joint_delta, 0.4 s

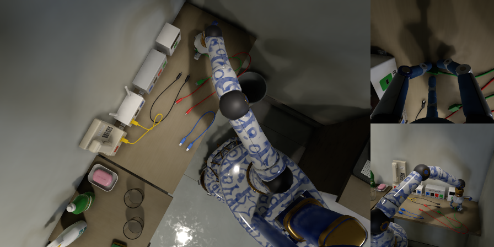R joints 1 58 -30 69 -142 -50 -33, 677 -167 25, 22 1 -98, -97 10 -22, 26, tips 0 -10 147, 17 9 147, -29 17 147. Torso joints 529. Base. Camera 332 203 1360, 9 -7 -99, -64 -77 -1

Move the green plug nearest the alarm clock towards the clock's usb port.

R504490516531512536466499t500500500i500500500m500500500 B500500500
